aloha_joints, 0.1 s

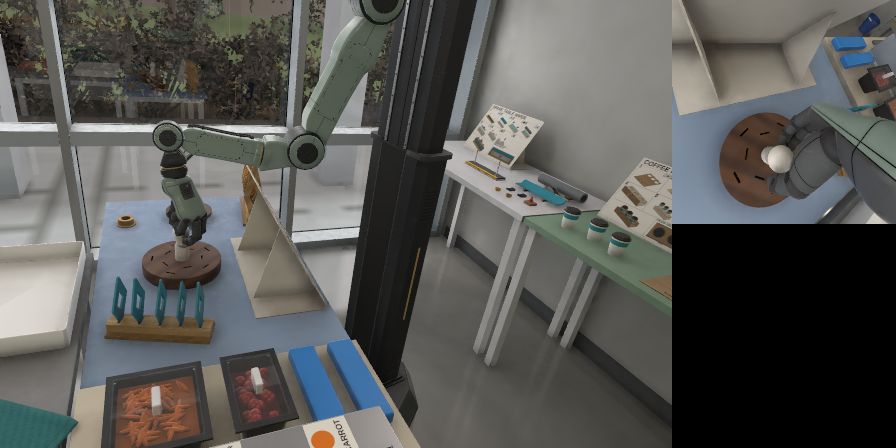R joints 16 16 84 9 -107 -128, 530 -137 889, 18 -40 -90, -36 83 -44, 51, tips 19 21 149, 31 91 149, 8 91 150, -14 48 80. Torso joints 792. Base. Camera 815 974 1486, -52 -73 -44, -84 53 11
[0.288, 0.280, 1.467, 0.156, -1.866, -2.232, 0.44, 0.019, 0.021, 0.149, 0.031, 0.091, 0.149, 0.008, 0.091, 0.150, -0.014, 0.048, 0.080, 0.792, 0.000, 0.000, 0.000]

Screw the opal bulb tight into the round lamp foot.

[0.274, 0.272, 1.477, 0.108, -1.910, -2.545, 0.44, 0.019, 0.021, 0.149, 0.031, 0.091, 0.149, 0.008, 0.091, 0.150, -0.014, 0.049, 0.079, 0.792, 0.000, 0.000, 0.000]
